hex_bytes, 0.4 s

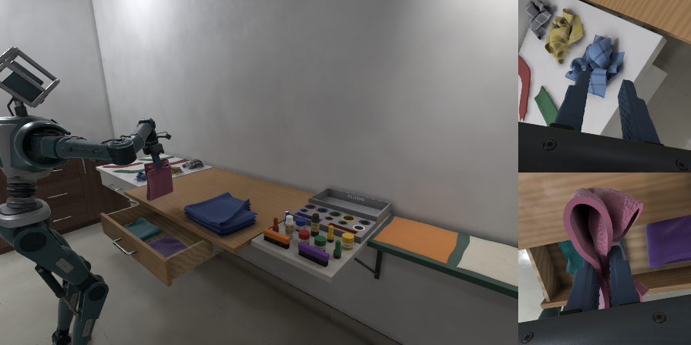R -506 348 1300, 7 98 16, 75 5 -66, 11. L -919 400 1659, 67 58 47, -19 74 -65, 29. Base. Camera 1403, 0 29 96, 100 1 0

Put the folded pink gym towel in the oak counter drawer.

6178DA78080D80D801F03800800800800800800BBC800800800
